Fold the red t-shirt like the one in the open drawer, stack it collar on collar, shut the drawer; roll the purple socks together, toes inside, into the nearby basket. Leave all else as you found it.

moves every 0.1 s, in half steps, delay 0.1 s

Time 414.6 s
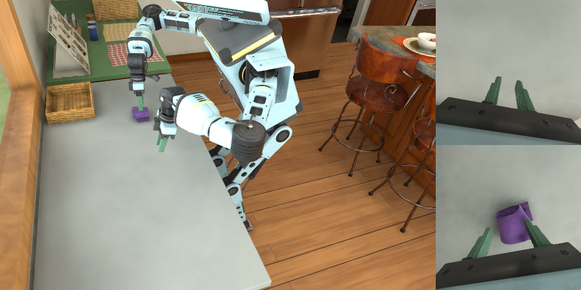C541 R423726574504597477516477404068e430650660 L459702478475596492531500405030e531652433

R500504500e499494498
R500506500499500498500
R497508499497500499500
R497510499
R498510501496502499500
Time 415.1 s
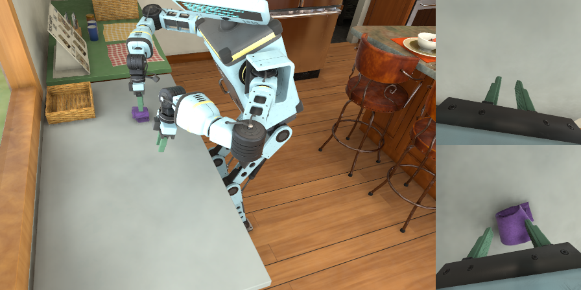C541 R422727573504597476516476404068e430651660 L459702478475596492531500405030e531652433

R498510501496502499497
R497510499497500499500
R499512498497500499500
R499512498
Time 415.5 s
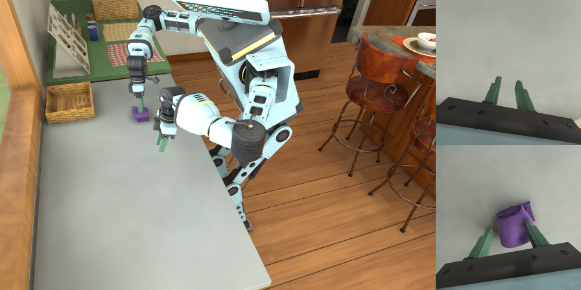C541 R422729573505596473515473405065e431653661 L459702478475596492531500405030e531652433

R500510500498500501497
R499508498
R499506498497500499497
R499502498496500499500
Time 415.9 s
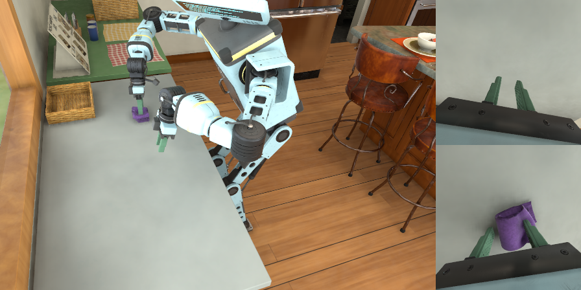C541 R422732573505596472515472405059e431654661 L459702478475596492531500405030e531652433

R501500497496500499497
R501500496
R500500494502500499497
R502498493507500502500
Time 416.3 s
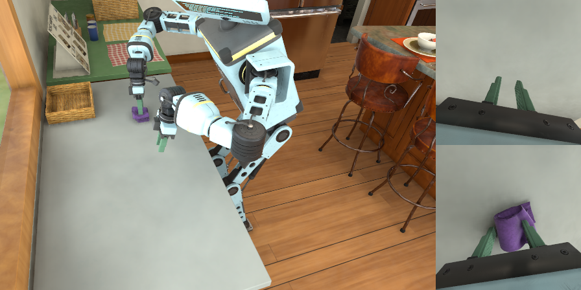C541 R422732572505595470515469406053e431654661 L459702478475596492531500405030e531652433

R501496496511500502497
R501496496513500502500
R499496496514500504497
R499496498514500504500
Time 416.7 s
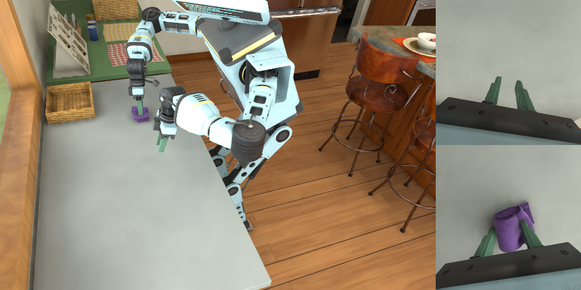C541 R422731571504597478515478404047e429652656 L459702478475596492531500405030e531652433

R499496498515500501497
R499496498515500501500
R499498498513500502497
R500498500513500502500
